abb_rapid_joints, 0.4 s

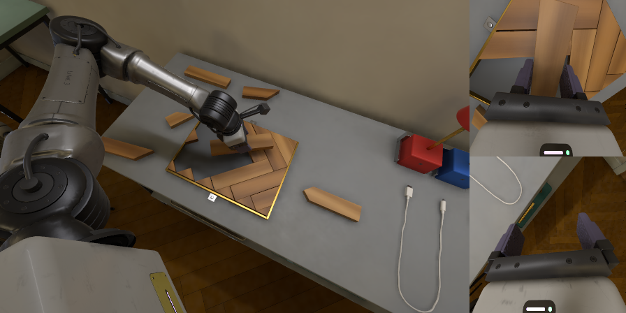R joints 21 78 -27 135 -127 78 61, 415 -385 166, 48 -7 -88, -16 -99 -1, 94. L joints 75 76 -99 131 -123 56 37, 406 315 88, 35 -17 -92, -44 -90 0, 48. Torso joints 281. Base. Head 56 63. Camera 195 52 650, 25 37 -89, 83 -56 0
T_ROB_R: MoveAbsJ [20.5,78.5,-27.2,134.9,-126.8,78.1,60.6], vmax, fine, tool0;
T_ROB_R: g_MoveTo 94.0;
T_ROB_L: MoveAbsJ [74.5,76.3,-98.9,130.9,-123.2,55.8,37.3], vmax, fine, tool0;
T_ROB_L: g_MoveTo 48.2;
Set_torso [281.2];
Set_base [0.0,0.0,0.0];
Set_head [55.8,63.4];

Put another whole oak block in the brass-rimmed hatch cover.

T_ROB_R: MoveAbsJ [20.7,78.2,-27.3,134.8,-126.8,78.4,60.5], vmax, fine, tool0;
T_ROB_L: MoveAbsJ [65.8,81.4,-100.5,143.1,-141.2,60.1,59.7], vmax, fine, tool0;
T_ROB_L: g_MoveTo 40.0;
Set_base [0.1,0.1,0.0];
